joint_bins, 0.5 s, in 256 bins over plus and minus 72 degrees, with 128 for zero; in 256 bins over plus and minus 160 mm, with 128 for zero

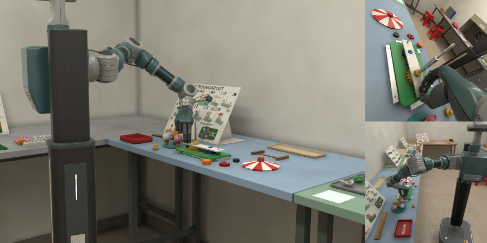R joints 106 31 120 91 35 66 -59, 159 -562 55, 1 -1 -100, -84 55 -1, 18, tips 15 30 124, 24 65 125, 6 63 125, -10 41 57, -22 41 51. Torso joints 655. Base. Camera -1556 307 424, 89 -44 -15, -44 -90 0

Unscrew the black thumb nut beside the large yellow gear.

130 123 130 136 121 112 114 10 128 128 128 128 128 128 128 128 128 127 130 127 128 128 128 128 128 128 128
